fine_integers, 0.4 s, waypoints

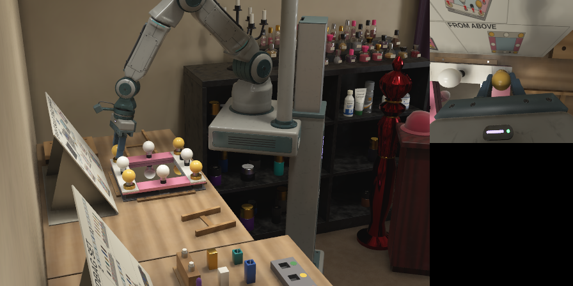R 455 327 68, 17 14 -98, 64 -77 0, 37. Base. Camera -247 1867 760, 22 -90 -37, -97 -23 0
45463,32652,6775,-28664,-10415,-3208,3663,0,0,0

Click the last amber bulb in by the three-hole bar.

45452,32674,6859,-28675,-10420,-3169,4962,-16,2,1
